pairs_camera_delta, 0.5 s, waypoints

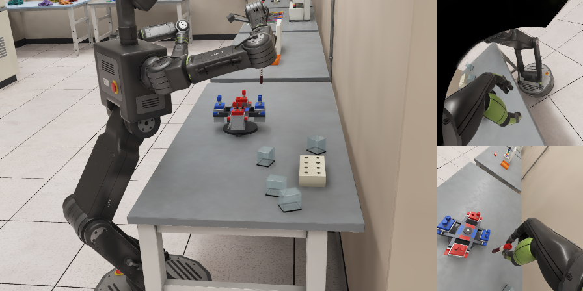R 165 -334 1919, 5 92 38, 39 -36 84, 4, tips 15 31 124, 16 57 126, 7 45 63, -10 42 56, -22 41 51. L -188 -327 2286, 5 92 38, 16 -38 91, 55, tips 15 -12 124, 24 -81 125, 6 -82 126, -10 -40 66, -22 -39 59. Base. Camera 1606, -5 -92 -38

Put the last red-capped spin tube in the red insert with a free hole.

R: position x=-66 y=-43 z=+146 rotation rx=+0.2 ry=-0.2 rz=-0.2 grip=-4 thumb thumb_x=+1 thumb_y=+13 thumb_z=-4 index index_x=+2 index_y=-14 index_z=-5 middle middle_x=+0 middle_y=+0 middle_z=+0 ring ring_x=+0 ring_y=+0 ring_z=+0 little little_x=+0 little_y=+0 little_z=+0 | L: position x=+0 y=+0 z=+1 rotation rx=-0.1 ry=+0.0 rz=+0.0 grip=+1 thumb thumb_x=-1 thumb_y=+1 thumb_z=+0 index index_x=+0 index_y=-1 index_z=+0 middle middle_x=+0 middle_y=-1 middle_z=+0 ring ring_x=+0 ring_y=+0 ring_z=+0 little little_x=+0 little_y=+0 little_z=+0 | base forward=+0 left=+0 turn_left=+0.0
